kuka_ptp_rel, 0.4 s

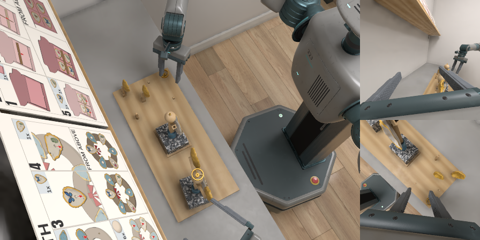R joints 100 62 -103 124 -92 72 19, 528 -289 134, 14 15 -98, 67 -74 -1, 60. L joints 25 62 -16 108 -52 39 -41, 632 284 288, 53 -85 -7, -82 -53 23, 128. Torso joints 696. Base. Camera 728 412 1404, -12 -37 -92, -94 35 -1

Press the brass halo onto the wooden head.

R: PTP_REL {A1 -2.90, A2 -0.03, A3 -3.35, A4 -6.48, A5 -1.28, A6 2.32, A7 -9.77}
L: PTP_REL {A1 -0.01, A2 0.06, A3 0.03, A4 0.08, A5 0.01, A6 -0.04, A7 0.05}
